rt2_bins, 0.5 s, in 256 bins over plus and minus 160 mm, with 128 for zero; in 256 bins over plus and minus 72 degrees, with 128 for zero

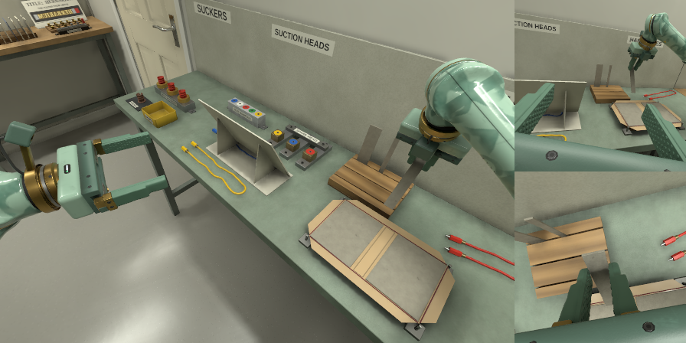R 595 -235 179, 33 -21 -92, -54 -84 0, 21. L 389 256 268, 66 -75 -5, -75 -66 -7, 102. Base. Camera 136 18 541, 69 16 -71, 22 -97 0

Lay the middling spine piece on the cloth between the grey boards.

0 95 139 94 148 158 131 255 128 128 128 128 128 128 19 128 128 128
